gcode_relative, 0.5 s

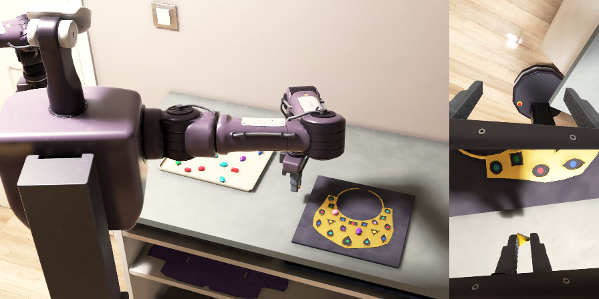R 314 -505 58, 0 0 -100, -92 39 0, 16. L 477 193 201, 0 0 -100, 0 -100 0, 110. Base. Camera -1090 -348 1320, 78 2 -63, 0 -100 -3

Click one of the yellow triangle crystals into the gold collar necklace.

T1 G91 G1 X-79.0 Y-65.4 Z-7.1 A-0.4 B0.0 C1.3 S0.3
